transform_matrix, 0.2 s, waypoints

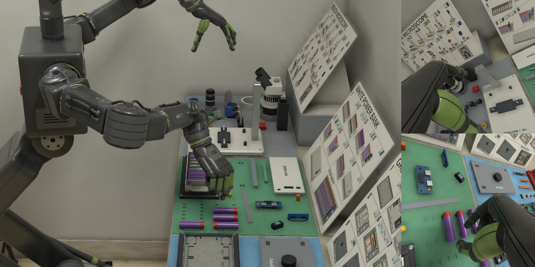R 426 -342 850, -5 6 -100, 62 -78 -8, 12, tips 15 28 125, 15 66 126, 6 43 74, -10 40 66, -21 39 59. L 490 68 1116, 0 0 -100, -100 0 0, 96, tips 15 12 123, 21 -106 124, 4 -106 125, -13 -107 122, -28 -104 102. Base. Camera 112 -1842 1743, 16 89 -43, 98 -17 1
right matrix: 0.783 0.620 -0.053 0.426 0.622 -0.780 0.060 -0.342 -0.004 -0.080 -0.997 0.850; gripper: 0.012; thumb: 0.015 0.028 0.125; index: 0.015 0.066 0.126; middle: 0.006 0.043 0.074; ring: -0.010 0.040 0.066; little: -0.021 0.039 0.059
left matrix: 0.002 -1.000 -0.002 0.490 -1.000 -0.002 0.002 0.068 -0.002 0.002 -1.000 1.116; gripper: 0.096; thumb: 0.015 0.012 0.123; index: 0.021 -0.106 0.124; middle: 0.004 -0.106 0.125; ring: -0.013 -0.107 0.122; little: -0.028 -0.104 0.102
base: 0.000 0.000 0.000

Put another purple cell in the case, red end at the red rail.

right matrix: 0.931 0.365 -0.028 0.427 0.366 -0.929 0.047 -0.365 -0.009 -0.054 -0.999 0.849; thumb: 0.016 0.027 0.124; index: 0.015 0.065 0.126; middle: 0.006 0.044 0.074; little: -0.022 0.040 0.058
left matrix: 0.002 -1.000 -0.001 0.490 -1.000 -0.002 0.001 0.068 -0.001 0.001 -1.000 1.116
